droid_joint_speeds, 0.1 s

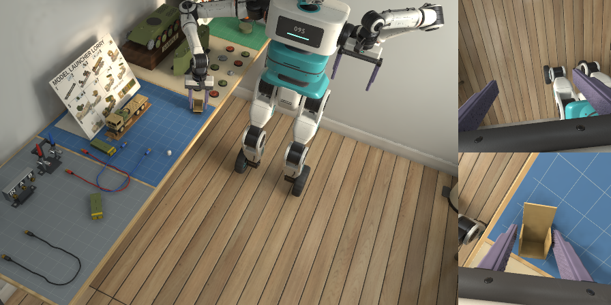R joints 58 70 -77 111 -106 79 15, 391 -346 816, 0 0 -100, 45 -90 0, 59. L joints -12 130 40 111 135 -95 42, 339 281 1184, 0 0 -100, 0 -100 0, 128. Torso joints 375. Base. Camera 1787 326 2191, -64 -22 -74, -41 91 9

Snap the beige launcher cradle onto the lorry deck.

[0.00, -0.01, 0.00, -0.01, 0.00, 0.00, -0.01, 0.66, 0.00, 0.00, 0.00, 0.00, 0.00, 0.00, 0.00, 0.00, 0.000, 0.000, 0.000, 0.00]
